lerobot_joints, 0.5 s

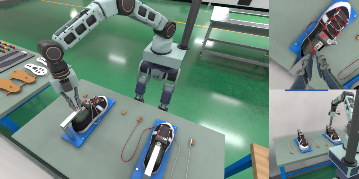R joints 27 56 11 56 -4 67 102, 656 -214 185, 5 9 -99, -86 51 0, 12. Torso joints 431. Base. Camera 892 206 698, -64 -30 -71, -44 90 2
{"j1.pos": 26.6, "j2.pos": 56.3, "j3.pos": 11.2, "j4.pos": 55.6, "j5.pos": -3.6, "j6.pos": 67.5, "j7.pos": 101.6, "grip.pos": 9, "t1.pos": 431.3, "forward.pos": 0.0, "left.pos": 0.0, "turn_left.pos": 0.0}

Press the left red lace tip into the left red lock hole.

{"j1.pos": 50.4, "j2.pos": 64.0, "j3.pos": 27.7, "j4.pos": 56.4, "j5.pos": 16.6, "j6.pos": 68.0, "j7.pos": 77.7, "grip.pos": 9, "t1.pos": 431.3, "forward.pos": 0.0, "left.pos": 0.0, "turn_left.pos": 0.0}
